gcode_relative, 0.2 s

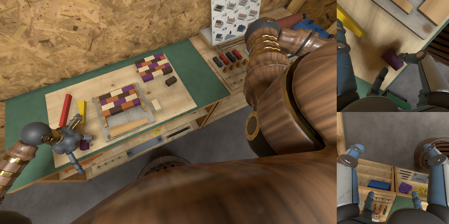R 70 -747 228, 0 0 -100, 46 89 0, 195, tips 0 -110 179, 109 0 179, 0 109 179, -109 0 179. L 427 338 65, 12 -2 -99, -15 -99 1, 48, tips 0 34 179, 146 0 158, 0 -34 179, -146 0 158. Base. Camera 90 -23 836, 39 -15 -91, -37 -93 0

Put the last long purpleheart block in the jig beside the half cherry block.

T2 G91 G1 X0.7 Y-0.2 Z-14.5 A0.0 B0.0 C0.0 S47.7
